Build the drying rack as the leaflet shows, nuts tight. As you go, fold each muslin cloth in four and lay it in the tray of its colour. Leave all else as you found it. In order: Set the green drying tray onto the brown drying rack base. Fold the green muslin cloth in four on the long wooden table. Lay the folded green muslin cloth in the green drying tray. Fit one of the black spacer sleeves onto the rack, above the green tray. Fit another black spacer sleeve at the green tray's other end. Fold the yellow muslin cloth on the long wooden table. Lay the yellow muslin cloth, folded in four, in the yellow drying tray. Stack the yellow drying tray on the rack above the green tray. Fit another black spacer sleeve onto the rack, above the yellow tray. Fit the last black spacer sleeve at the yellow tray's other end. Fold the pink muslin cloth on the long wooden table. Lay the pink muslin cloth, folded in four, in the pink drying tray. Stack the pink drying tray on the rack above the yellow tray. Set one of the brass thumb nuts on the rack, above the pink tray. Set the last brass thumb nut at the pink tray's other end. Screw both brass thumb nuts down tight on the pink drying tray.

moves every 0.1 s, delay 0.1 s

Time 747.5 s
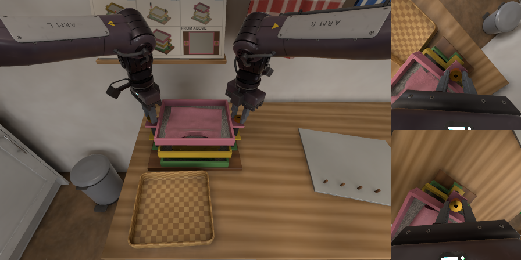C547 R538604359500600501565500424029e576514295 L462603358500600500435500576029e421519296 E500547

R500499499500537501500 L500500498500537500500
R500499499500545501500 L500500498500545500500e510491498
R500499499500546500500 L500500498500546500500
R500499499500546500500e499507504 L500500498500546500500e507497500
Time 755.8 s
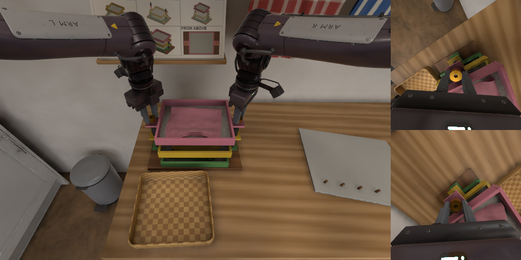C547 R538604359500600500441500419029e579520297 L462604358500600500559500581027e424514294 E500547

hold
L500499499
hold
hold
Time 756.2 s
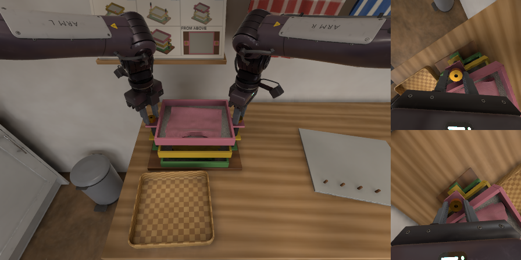C547 R538604359500600500441500419033e579520297 L462604358500600500558500582033e424514294 E500547

hold
R500499498501490500500 L500500499501491500500
R500499498501474500500 L500500499501474500500
R500499498500463500500e492492498 L500499498500463500500
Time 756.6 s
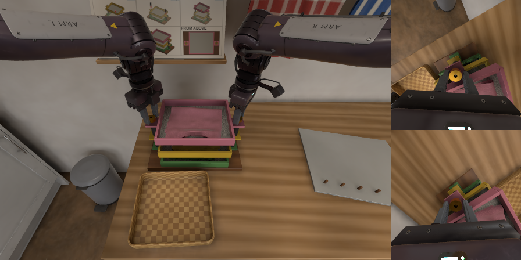C547 R538604359500600501451501413033e579520297 L462604358500600501549499587033e424514294 E500547

R500499499500459500500 L499499498500459499500
R500499499500459500500 L499500499500459499500
R500499498500459499500 L500500499500459500500
R501500499500459499500 L500499499499459500500e505502503
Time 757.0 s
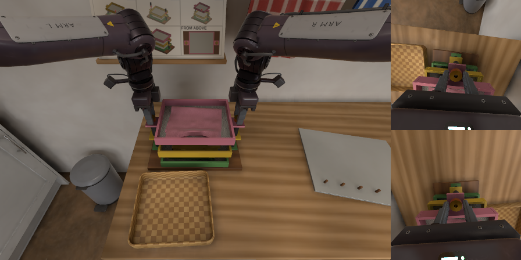C547 R538604359499600500503500400033e577516295 L462604358501600501497499600033e421519296 E500547

R500499499500458500500e495498501 L500499498499459500500
R500499498500468500500 L501499498500468500500e505500502
R501500498500485500500 L500500498500484500500
hold
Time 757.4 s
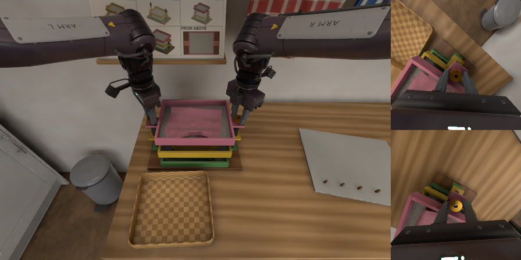C547 R538604359500600500557500418033e576514295 L462604358500600500443500582033e421519296 E500547

L500499499
R500499499500501500484 L500499499500501500484
hold
hold
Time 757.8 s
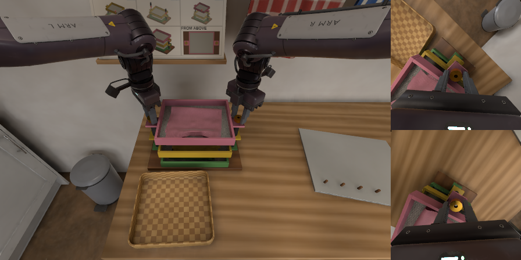C547 R538604359500600500559500419033e576514295 L462604358500600500441500580033e421519296 E500547

R500500498
hold
hold
R500500499501509500500 L500499498501509500500
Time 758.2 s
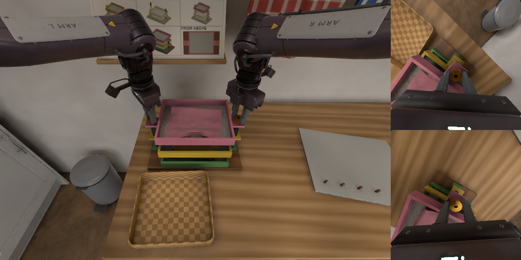C547 R538604359500600500559500419029e575514295 L462604358500600500441500580029e421519296 E500547

R500500499501526500500 L500499498501526500500
R500500499500537501500 L500499498500538500500
R500500499500541501500 L500499498500541500500e510491499
R500500499500542500500 L500499499500541500500
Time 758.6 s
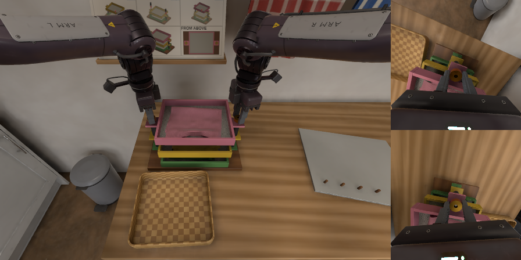C547 R538604359500600500522500402029e577516295 L462604358501600500478500598029e422517295 E500547

R499500499500541500500 L500499498500541501500
R499500499500541500500e499506503 L500499498501541501500e505500501
R499500499501541501500e497500501 L500499498501541500500
R499500499501532500500 L500499498500532499500e502505504
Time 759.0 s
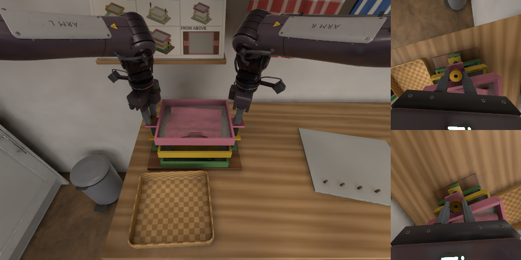C547 R538604358500600500468500405027e578519297 L461604358500600500532500595029e424514294 E500547

R500500499500515500500 L500499498500516500500
hold
hold
R500500499500500500510 L500499498500499500510
R500500499501500500506 L500499498500499500504
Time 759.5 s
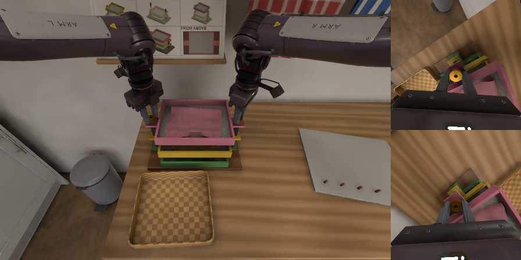C547 R538604358500600500442500419027e579519297 L462604358500600500558500581029e423515294 E500547

hold
hold
hold
L500499499
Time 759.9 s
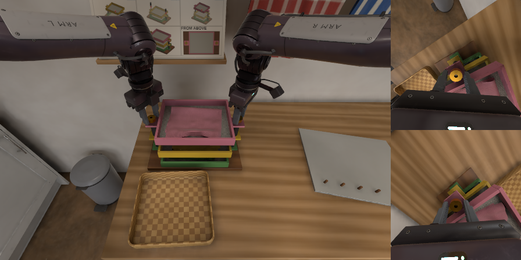C547 R538604359500600501442501419033e579519297 L462604358500600500558500581038e423515294 E500547

hold
R500499499
R500499499500497500500 L500500499500497500500
R500499498500482500500 L500500499500483500500
R500499498500467500500 L500499499500467500500
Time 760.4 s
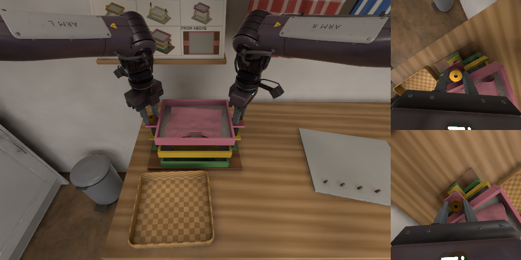C547 R538604359500600501443501418033e579519297 L462604358500600500556500583033e423515294 E500547

R499499499500460500500 L499499498500460500500
R500499499500459500500e490492499 L499500498500459500500
R500499499500459500500 L500500498500459500500e501507504
R500499499500459500500 L500499499500459500500e503502502
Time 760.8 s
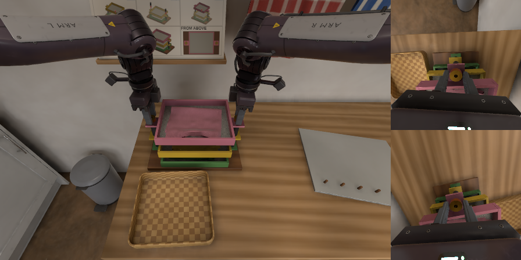C547 R538604359500600500495500400033e577516295 L462604358500600500505500600033e421519296 E500547

R500500498500459500500e496501502 L500499499500459500500
R500499498501462500500 L500500499500462500500e504500501
R501500499500476500500e498503502 L500500499500476499500
R500499499
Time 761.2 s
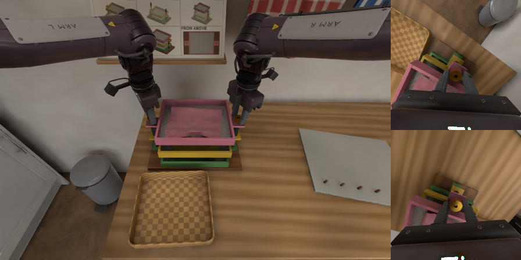C547 R538604358500600500553501415033e576514295 L462604358500600500447500585033e421519296 E500547

L500499498500499500500
R499499499501500500484 L500499498500500500484
hold
hold
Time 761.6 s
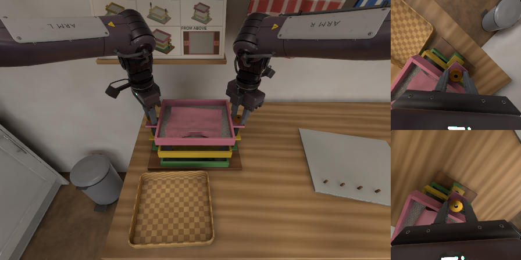C547 R538604359500600500560500420033e576514295 L462604358501600500440500580033e421519296 E500547

hold
hold
R500499499
R500499499500503500500 L500500499500503500500
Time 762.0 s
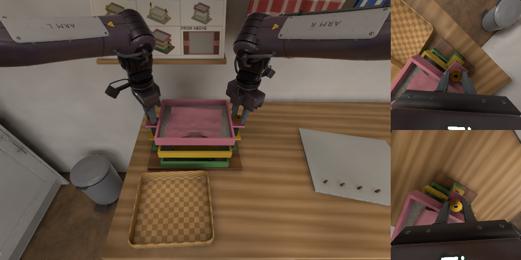C547 R538604359500600501560501420029e576514295 L462604358501600500440500580028e421519296 E500547

R500499499500518500500 L500500499500518500500
R500499499500533500500 L500500498500533500500e509493499
R500499499500540500500 L500500498500539501500
R500499499500541501500 L500500498501541501500
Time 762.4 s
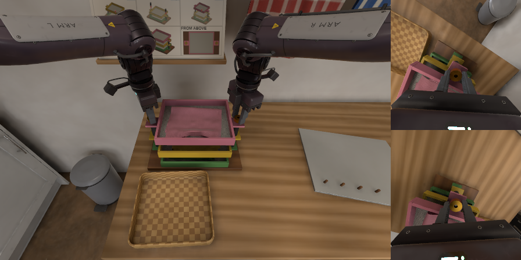C547 R538604359500600500537500407029e577516296 L462604358501600500463500593027e422517295 E500547

R500499499500541501500 L500500498501541500500
R500499499500541500500e498504503 L500500498500541500500e504499502
R500499499500541500500e496500502 L500500499500542500500
R500499499500539500500e496500501 L500500499500539500500e503503503
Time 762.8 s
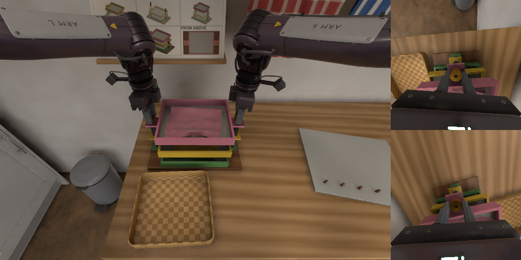C547 R538604359500600500483500401029e579519297 L462604358500600500517500599027e424514294 E500547

R500499499500524500500 L500500499501523500500
R500499499500508500500 L500500499500508500500
hold
hold
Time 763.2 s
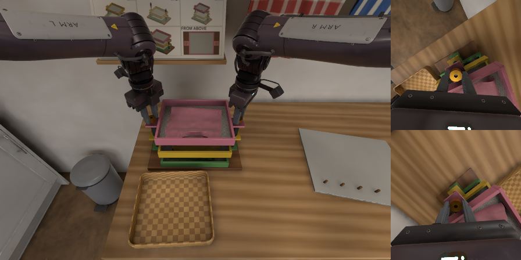C547 R538604359500600500442500419029e579519297 L462604358500600500558500581027e424514294 E500547

hold
hold
R500499499500500500510 L500500499500500500510
R500499499500500500504 L500500499500500500506
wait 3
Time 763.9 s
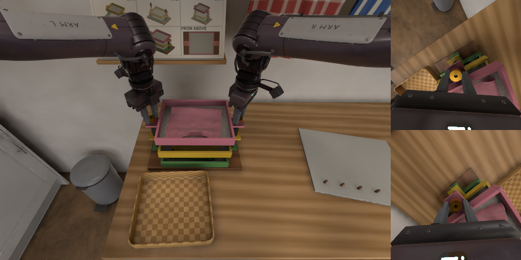C547 R538604359500600500442500419033e579519297 L462604359500600500558500581030e424514295 E500547

R500500498
R500500498500491500500 L500498498501490500500
R500499498500474500500 L500498498501474500500
R500499498500462500500e493492498 L500499498500463500500
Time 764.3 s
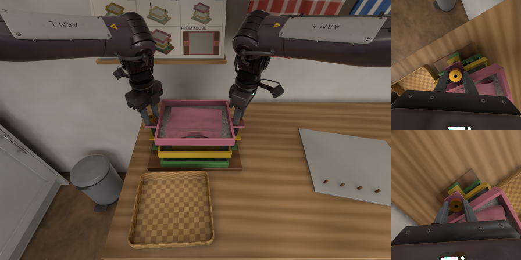C547 R538604359500600500451500413033e578519297 L462604358500600501548499587033e423515294 E500547

R500499499500459500500 L499500499499459500500
R500499499501459500500 L499500499500458499500
R500499499501459500500 L500500498500459500500
R500500498500459500500e494499501 L500499498500459500500e504502502
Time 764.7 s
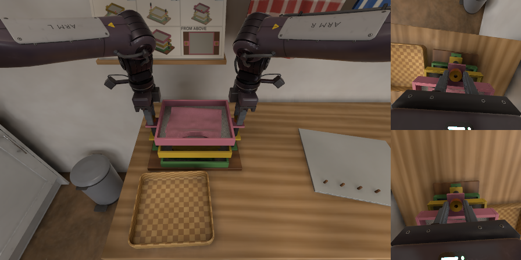C547 R538604359500600501503501400033e577515295 L462604358501600500496500600033e421519296 E500547

R500499498500459500500e496503502 L500499498500459500500
R500499499500468500500 L500499499500468500500e505500501
R500499499500485500500e498505504 L500500499500485500500
L500499499500497500500
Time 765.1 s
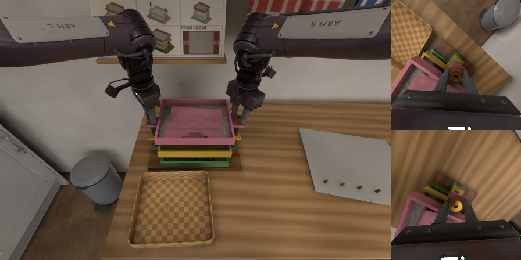C547 R538604359500600500559500419033e576514295 L462604358500600500441500581033e421519296 E500547

hold
R500500498500500500484 L500499498500500500484
L500499498
hold
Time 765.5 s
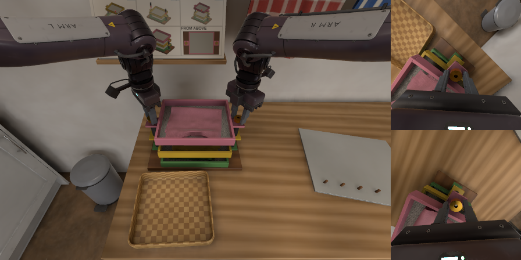C547 R537604358500600500560500420033e577515295 L462604358500600500440500580033e421519296 E500547

R501499499
hold
hold
R500499499501510500500 L500500499500510500500
R500499499501526500500 L500500499500526500500
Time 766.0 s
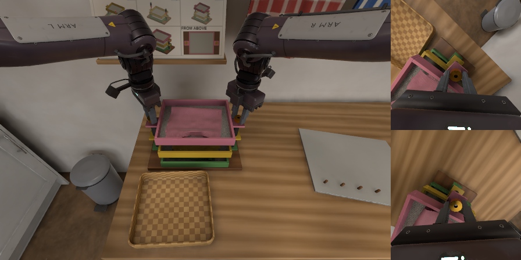C547 R538604358500600500560500420028e577515295 L462604358500600500440500580029e421519296 E500547

R500499499500537500500 L500500499500537500500
R500499499500541500500 L500500499500541500500
R500499499500541500500e499508504 L500500499500541500500e509492498
R500499499500541501500e496501502 L500500498500541500500
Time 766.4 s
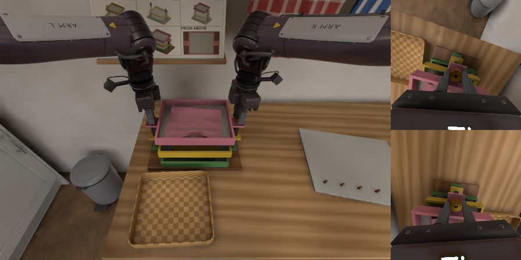C547 R538604359500600501514501401027e579519297 L462604359500600500486500599029e423517295 E500547

R500499499500541501500 L500500498500541500500e505499501
R500499499500541500500e497503503 L500500499500541500500e502504503
R500499499500532500500e495499501 L500500499501532500500e501505504
R500499499500516500500 L500500499501516500500
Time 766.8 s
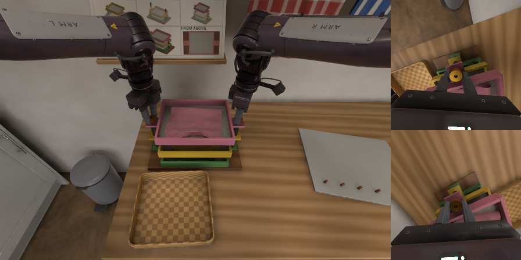C547 R538604359500600501454501411027e579519297 L462604358500600500546500589029e424514294 E500547

hold
L500500499500500500500
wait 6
R500499499500500500510 L500500498500500500510
R500499499500500500506 L500500498500500500504
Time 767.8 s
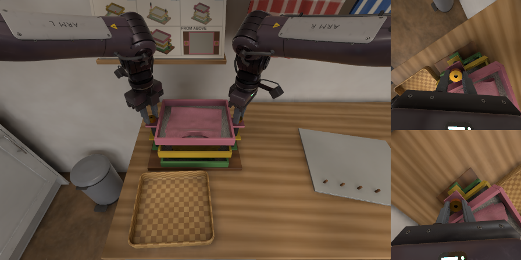C547 R538604359500600501442501419027e578519297 L462604359500600500558500581029e424515295 E500547

hold
hold
R500499498500490500500 L500499499500490500500
R500499498500474500500 L500499499500474500500
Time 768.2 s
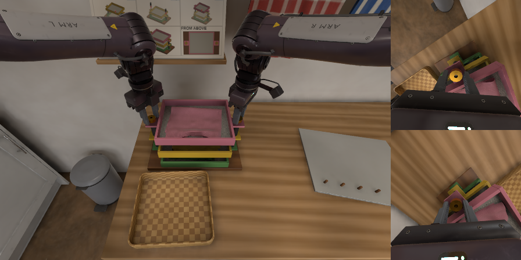C547 R538604359500600500442501419033e578519297 L462604358500600500558500581036e423515294 E500547

R500499498500463500500 L500499499500463500500
R500500498500459500500e491492498 L500500499500459500500
R500500499500459500500 L500500499500459500500
R500499499500459500500e494498501 L500499498500459500500e502503502
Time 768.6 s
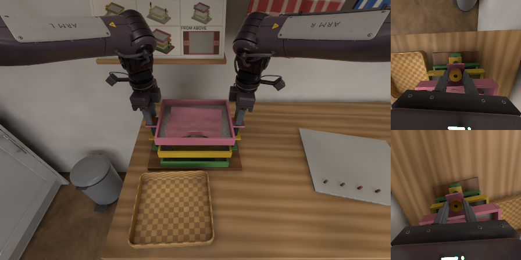C547 R538604359500600500495500400033e577515295 L462604358500600500505500600033e422518296 E500547

R500499499500459500500 L500499498500459500500
R501499498501459500500e497502502 L500499498500459500500e502502503
R500499498501468500500 L500500499500468500500e504498500
R500500498500485500500 L500499499500485500500
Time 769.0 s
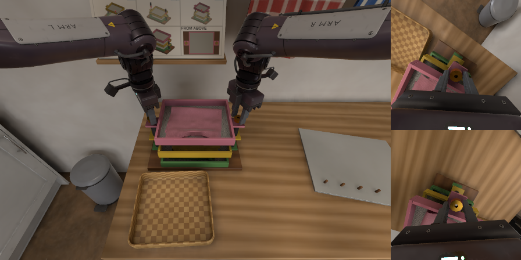C547 R538604359500600501553501415033e576514295 L462604358500600500447500585033e421520296 E500547

R500499499 L500499498500496500500
hold
R500500499500500500484 L500499499500500500484
hold
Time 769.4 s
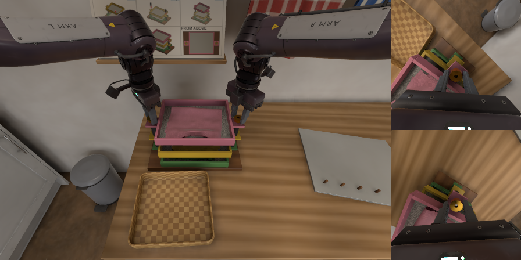C547 R538604359500600500559500419033e576514295 L462604358500600500440500580033e421519296 E500547

hold
hold
hold
hold
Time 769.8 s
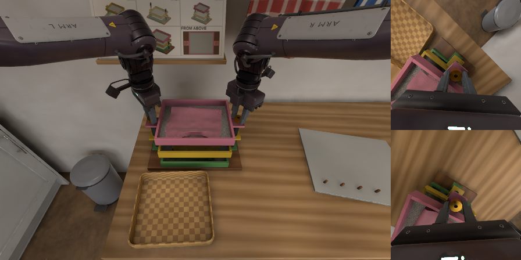C547 R538604359500600500559500420029e576514295 L462604359500600500440500580028e422519296 E500547

R500499499501509500500 L500500498500510500500
R500499499501526500500 L500500498500527500500
R500499499500538500500 L500500498500537500500
R500499499500541501500 L500500499500540500500e508492498
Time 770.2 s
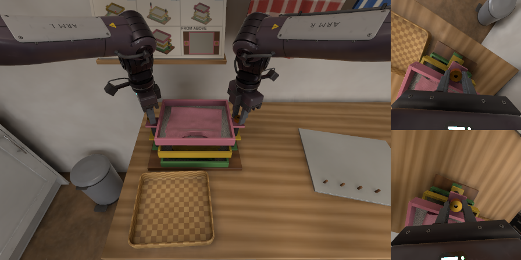C547 R538604359500600500537500407029e577515295 L462604358500600500463500593027e422518296 E500547

R500499499500541501500 L500500499500541500500
R500499499500541500500 L500500499501542500500e505498500
R500499499500541500500e497504503 L500500499501541500500
R500499499500542500500e496501502 L500500499501541500500e502503502
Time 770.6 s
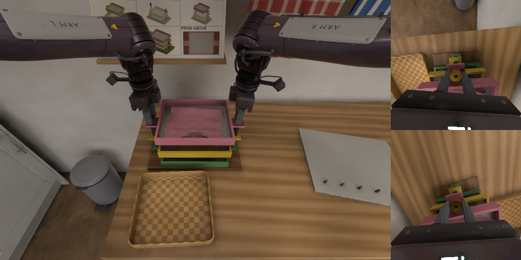C547 R538604359500600500475500403029e579519297 L462604358500600500525500597027e424514294 E500547

R500499499500532500500e496500501 L500500499500532500500
R500499499500515500500 L500500499500515500500
hold
hold
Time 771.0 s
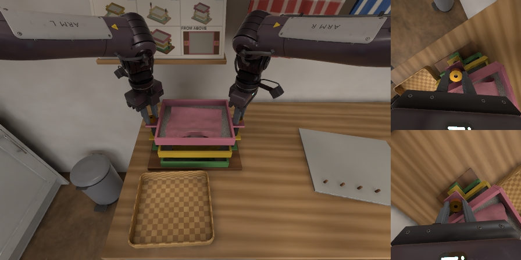C547 R538604359500600500442500419029e578519297 L462604359500600500558500582027e424514294 E500547

R500499499500500500510 L500500499500500500510
R500499499500500500504 L500500499500500500506
hold
hold
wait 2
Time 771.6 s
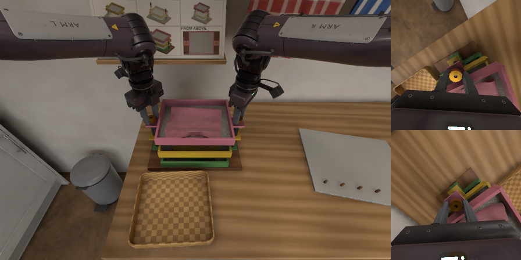C547 R538604359500600500442500419033e578519297 L462604359500600500558500582033e424514294 E500547

R500499498500497500500 L500498498501497500500
R500499498500483500500 L500498498501483500500
R500500499500467500500 L500499498500467500500
R499500499500460500500 L500500498499460500500
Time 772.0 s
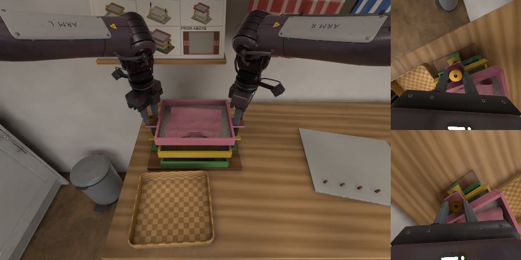C547 R538604359500600500457500410033e578519297 L462604358500600501542499591033e423515294 E500547

R500500498500459500500e492491498 L499500499500459500500
R500499498501459500500 L499499499500459500500
R500498499501459500500e495498500 L500499498500459499500e501506503
R500499498500459500500 L500500498500459500500e503503502
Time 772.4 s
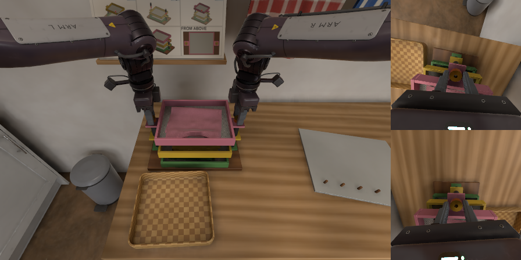C547 R538604359500600501511501401033e576515295 L462604358500600500489500599033e421519296 E500547

R500500499500462500500e497504503 L500500499500462500500e504502502
R500499499500476500500 L501499499500476500500
R501500499500492500500
hold
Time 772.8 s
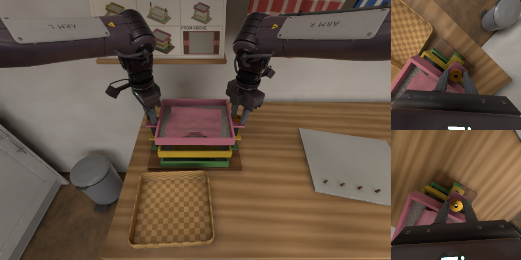C547 R537604359500600500559500419033e576515295 L462604358500600500441500581033e421519296 E500547

R500499498500500500484 L499500498500500500484
R500499498
hold
hold
